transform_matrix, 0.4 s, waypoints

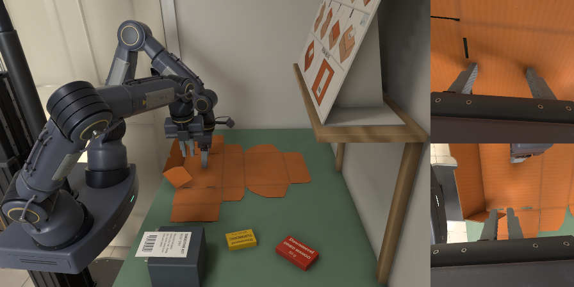R 393 79 125, -3 18 -98, 99 14 0, 14. L 411 225 15, -9 -1 -100, 11 -99 0, 79. Base. Camera 647 -763 603, -17 87 -46, 99 16 -7
right matrix: -0.133 0.991 -0.027 0.393 0.975 0.136 0.178 0.079 0.180 -0.002 -0.984 0.125; gripper: 0.014
left matrix: 0.990 0.107 -0.088 0.411 0.107 -0.994 -0.009 0.225 -0.089 0.000 -0.996 0.015; gripper: 0.079
base: 0.000 0.000 0.000

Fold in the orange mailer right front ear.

right matrix: -0.209 0.978 -0.003 0.485 0.976 0.208 -0.065 0.013 -0.063 -0.016 -0.998 0.105
left matrix: 0.990 0.096 -0.105 0.409 0.095 -0.995 -0.017 0.225 -0.106 0.007 -0.994 0.005; gripper: 0.080
base: 0.000 0.000 0.001
